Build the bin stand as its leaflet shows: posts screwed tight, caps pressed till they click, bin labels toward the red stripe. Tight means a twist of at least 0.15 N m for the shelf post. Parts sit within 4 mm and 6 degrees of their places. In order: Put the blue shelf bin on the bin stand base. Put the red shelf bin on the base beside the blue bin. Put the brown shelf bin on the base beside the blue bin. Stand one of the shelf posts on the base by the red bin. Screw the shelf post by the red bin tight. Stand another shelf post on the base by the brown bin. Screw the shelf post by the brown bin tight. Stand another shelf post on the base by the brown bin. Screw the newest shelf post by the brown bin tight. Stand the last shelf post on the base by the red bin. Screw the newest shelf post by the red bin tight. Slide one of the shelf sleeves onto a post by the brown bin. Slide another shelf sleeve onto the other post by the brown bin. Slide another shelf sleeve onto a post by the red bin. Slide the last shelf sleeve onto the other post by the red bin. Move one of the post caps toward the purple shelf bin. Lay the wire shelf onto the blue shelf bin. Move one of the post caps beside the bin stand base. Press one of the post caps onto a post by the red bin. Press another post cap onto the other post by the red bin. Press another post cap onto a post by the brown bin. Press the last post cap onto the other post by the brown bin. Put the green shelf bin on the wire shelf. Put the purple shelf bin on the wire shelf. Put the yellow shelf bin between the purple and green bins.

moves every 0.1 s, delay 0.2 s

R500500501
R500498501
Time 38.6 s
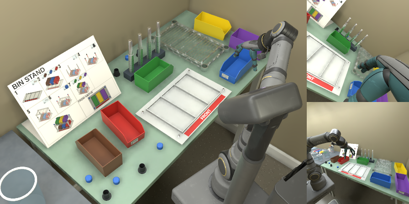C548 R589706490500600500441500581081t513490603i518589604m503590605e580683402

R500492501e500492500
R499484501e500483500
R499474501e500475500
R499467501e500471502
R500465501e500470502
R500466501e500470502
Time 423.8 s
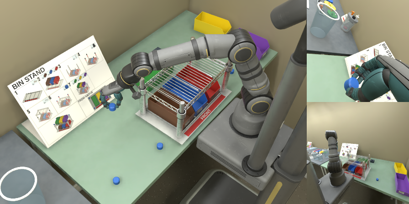C548 R466719449499600500400499507019t513523604i518554605m504553605e570661458

R542494569500519499500
R539498565500518499500
R534503557500516500500
R528509548500513500500
R520515533500509500500
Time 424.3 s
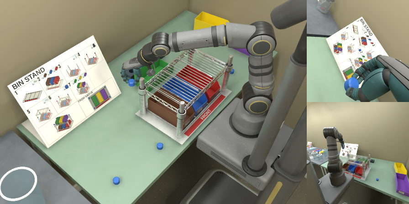C548 R482716475499600500405500532019t513523604i518554605m504553605e585657461

R513519521
R506515511
R503509505501501499500
hold
hold
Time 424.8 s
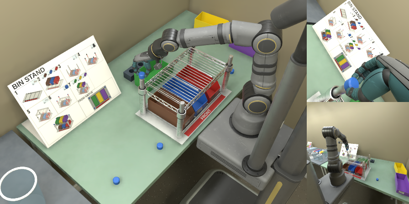C548 R490721488499600499410499544019t513523604i518554605m504553605e590656461

R500500501
hold
hold
hold
R499500501t504526490i498481493m500491497
R498500501t504528489i498480492m500490496
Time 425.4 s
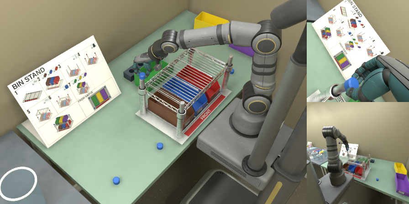C548 R491722489500600500410500544019t513523604i518554605m504553605e589656461

R498501501t504530488i499478491m500489496
R499502501
R500503501
R500505501
R500506501
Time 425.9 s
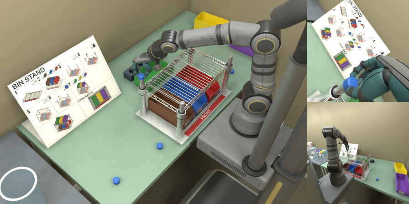C548 R490722489500600500410500544015t512524604i526552605m503550605e589656461

R500507501t508527488i489479490
R500508501
R501509501t510527488i490478489
R501513502
R501516502
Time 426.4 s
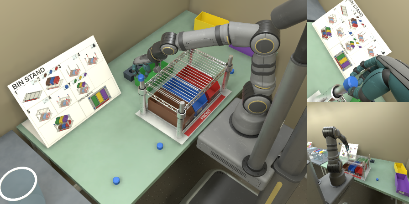C548 R490724489499600501410499544015t511525604i522554606m503550605e588656461

R501517501i498475489m501494497
R501518500
Rt499529487i500478491m501493497
R500514499
R500514499499500499500
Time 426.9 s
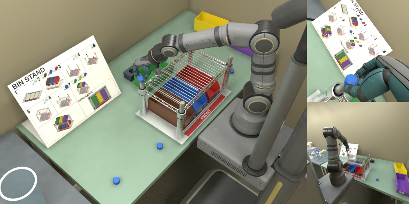C548 R490726489499600501410498544016t519524604i516555605m503549602e587656462

hold
R499509499i492481492m501495499
hold
Rt501532485i492478491m501493499
R499510499t501534483i494475489m501492498
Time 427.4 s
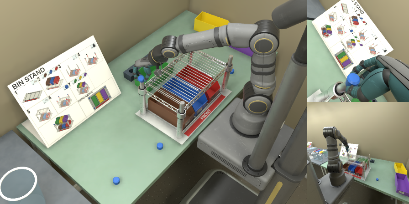C548 R490728489499600500410499544014t516524604i524554605m503548602e587656462

R499512499i497474488
Ri502473488
Rt501535483
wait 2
R499514498
R499515498
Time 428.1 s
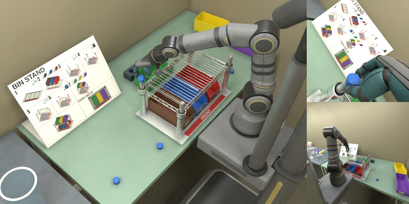C548 R490728489498600501410498544015t516524604i517555606m504548602e587656462

hold
hold
hold
Rt502532483i499474488m500491497
R497507498
hold
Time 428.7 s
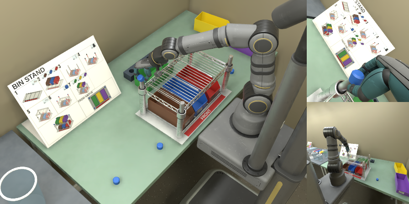C548 R491730490499600500410499544009t515528603i517552605m504547602e587656462

hold
hold
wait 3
R499505500499500500500t502527488i498479491m500494497
R500502501t501511497i499492498m500498499
R500501501t500499500i501500500m500501500
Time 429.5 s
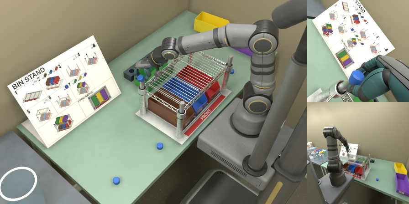C548 R491730489499600500410499544009t515528603i519552605m503545603e586656462

R500500501500500500500t500499500i501501500
Rt500498499i501501499m500502500
Rt500498499i500502499m500503500
Rt500496500i500504500m500508501
Rt499489501i500511500m500515502
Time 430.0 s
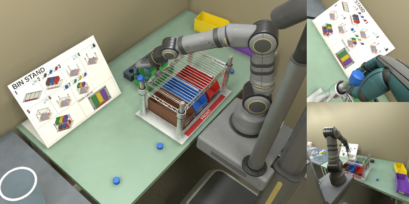C548 R491730489499600500410499544013t515525604i519555606m503546603e587656462

Rt499489501i499510500m501519501
Rt498491501i499507500m500513501
Rm500506501
R500498501
R500496501
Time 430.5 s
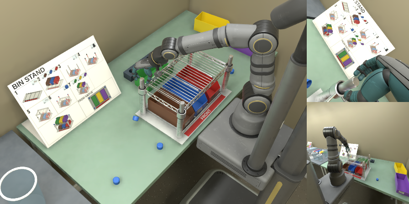C548 R490730489499600500410499544038t514515604i518565605m504565604e587656462

R500491501
R500485501
R501481501
R501478501
R501481501
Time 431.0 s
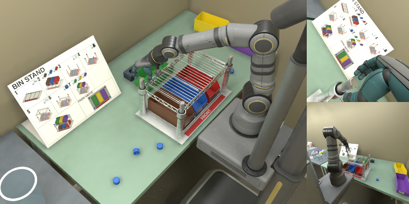C548 R490728489499600500410499544041t513512604i518566605m503566605e588656462

R500487501
hold
hold
R500499501
hold
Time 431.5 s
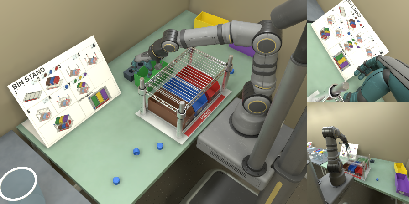C548 R491721489499600500410499544041t513512604i518566605m503566605e590656461

hold
R503500494500505500500i500501500m500501500
R506500486500511500500
R511500473500519500500
R515500462500526500500
R520500452500533499500
